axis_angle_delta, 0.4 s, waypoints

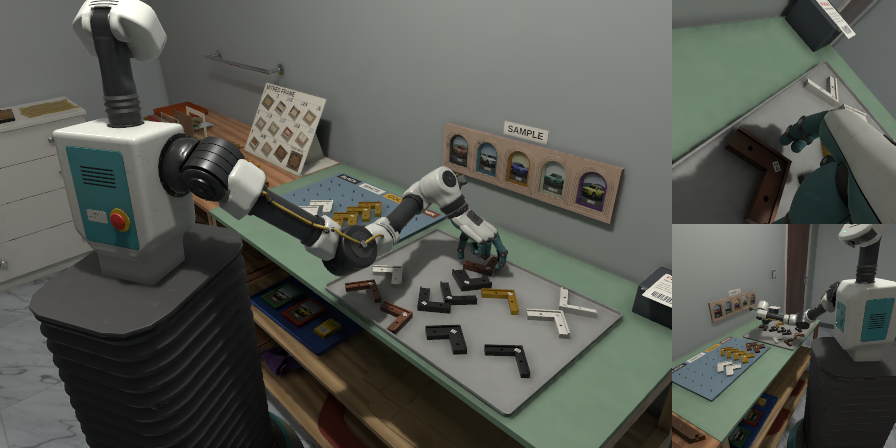R 432 -649 37, 0 -3 -100, -19 -98 3, 83, tips 15 -2 124, 23 95 126, 6 96 125, -10 40 66, -22 39 60. Base. Camera -708 -773 754, 80 36 -47, 38 -92 -6

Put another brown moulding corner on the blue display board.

position: 0.0 0.0 -1.7; gripper: 7.3; thumb: 0.0 0.6 0.0; index: 0.0 -0.4 0.0; middle: 0.0 -0.5 0.0; little: 0.0 0.0 0.0
base: 0.0 0.0 0.0
